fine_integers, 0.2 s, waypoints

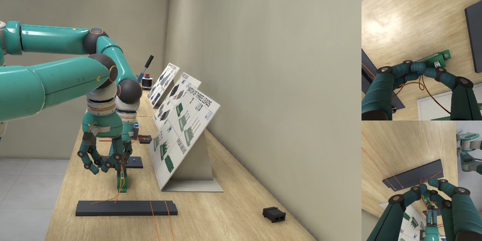R 425 -217 131, 9 24 -97, -95 32 -1, 0, tips 0 2 144, 12 20 145, -12 5 147. L 468 2 43, -7 -2 -100, 45 89 -5, 1, tips 0 11 129, 12 -1 128, -12 -13 131. Base. Camera 421 -1020 435, 21 95 -22, 98 -19 9
42539,-21706,13122,-17029,23711,2056,0,0,216,14381,1152,2020,14518,-1151,531,14722,46807,180,4303,-7125,-29969,543,80,0,1114,12898,1151,-101,12759,-1152,-1251,13145,0,0,0

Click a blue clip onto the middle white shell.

42529,-21708,13119,-17028,23711,2056,14,0,733,14131,1151,2033,14524,-1152,-331,14359,46891,227,4303,-7121,-29968,545,0,0,467,12483,1152,-114,12770,-1152,-361,12689,0,9,0
